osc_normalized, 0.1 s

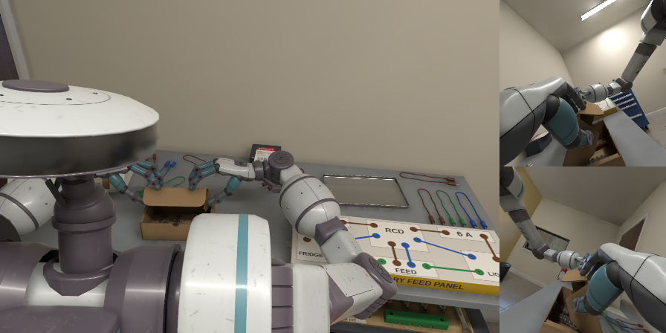R 687 -77 1013, -19 72 -66, 2 68 73, 55, tips 21 20 154, 30 96 155, 6 95 155. L 685 88 1013, -18 -73 -66, -3 68 -74, 53, tips 22 -22 153, 30 -95 155, 6 -96 154. Base. Camera -283 -206 1711, 85 -1 -53, 1 -100 3

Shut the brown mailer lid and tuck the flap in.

[-0.038, -0.001, -0.035, -0.018, -0.001, 0.013, 0.07, 0.000, 0.000, 0.000, 0.000, 0.000, 0.000, 0.000, 0.000, 0.000, -0.039, -0.001, -0.034, 0.020, -0.001, -0.001, 0.13, 0.000, 0.000, 0.000, 0.000, 0.000, 0.000, 0.000, 0.000, 0.000, 0.000, 0.000, 0.000]
